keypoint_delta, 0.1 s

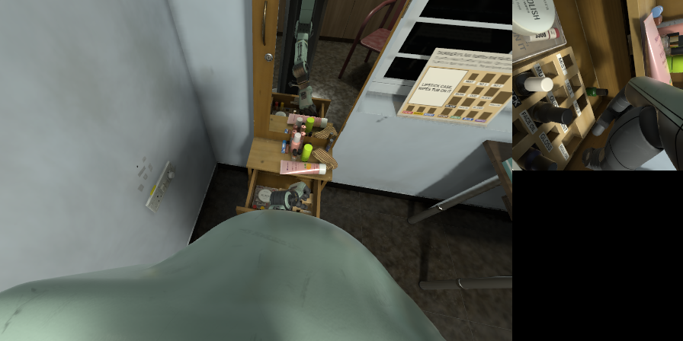R 231 917 371, 61 77 -19, 11 16 98, 11, tips 20 35 149, 21 78 151, 8 53 89, -14 48 80. Base. Camera 1005, 0 86 51, 100 0 0

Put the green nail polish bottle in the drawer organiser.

R500503499508503531497502522t500500500i500499500m500500500r500500500 B500500500
